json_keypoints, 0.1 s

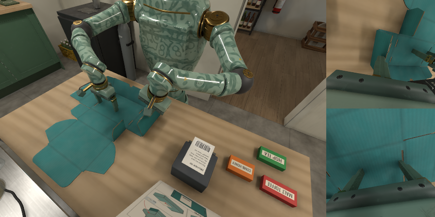R 536 -72 15, 0 0 -100, 1 -100 0, 99. L 516 168 83, 0 -27 -96, 0 -96 27, 0. Base. Camera 829 409 550, -58 -33 -74, -52 86 2
{"right": {"points": [535.7, -71.9, 134.8, 535.2, -12.9, 14.6, 536.0, -131.7, 15.0]}, "left": {"points": [516.1, 200.7, 198.5, 516.3, 158.1, 85.9, 516.2, 177.4, 80.4]}, "base": [0.0, 0.0, 0.000]}

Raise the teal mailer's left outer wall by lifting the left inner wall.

{"right": {"points": [536.1, -68.4, 122.3, 534.8, -13.3, -0.1, 535.6, -133.2, 4.8]}, "left": {"points": [517.0, 209.0, 207.9, 517.5, 155.6, 100.0, 517.4, 174.2, 92.6]}, "base": [0.0, 0.2, 0.001]}
